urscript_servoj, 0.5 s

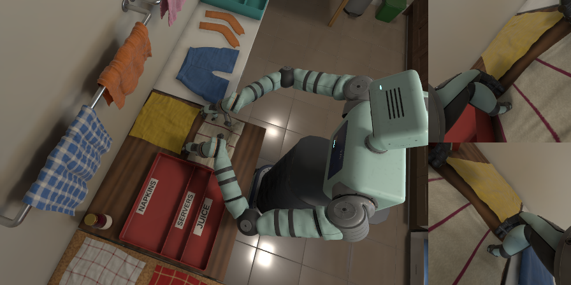R joints 63 33 -50 86 56 -91 85, 613 -94 16, 0 0 -100, 100 0 0, 27, tips 13 20 104, 18 59 106, 4 59 106. L joints 61 30 -45 84 53 -91 80, 623 97 16, 0 0 -100, -100 0 0, 26, tips 13 -20 104, 18 -59 105, 4 -59 105. Torso joints 201. Base. Camera 501 429 1024, 4 -38 -92, -95 -31 8
servoj([1.0940, 0.5696, -0.8795, 1.5091, 0.9695, -1.5797, 1.4788]) # right
rq_move(169) # right
set_thumb([0.013, 0.020, 0.104]) # right
set_index([0.018, 0.059, 0.106]) # right
set_middle([0.004, 0.059, 0.106]) # right
servoj([1.0601, 0.5192, -0.7885, 1.4621, 0.9275, -1.5911, 1.4047]) # left
rq_move(171) # left
set_thumb([0.013, -0.020, 0.104]) # left
set_index([0.018, -0.059, 0.105]) # left
set_middle([0.004, -0.059, 0.105]) # left
set_torso([0.201])
set_base([0.000, 0.000, 0.0000])

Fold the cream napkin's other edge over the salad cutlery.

servoj([1.0909, 0.5645, -0.8821, 1.4996, 0.9600, -1.5726, 1.4815]) # right
set_thumb([0.013, 0.019, 0.105]) # right
set_index([0.018, 0.059, 0.105]) # right
set_middle([0.004, 0.060, 0.105]) # right
servoj([1.0558, 0.5166, -0.7917, 1.4588, 0.9192, -1.5836, 1.4045]) # left
rq_move(172) # left
set_base([0.000, 0.000, -0.0001])
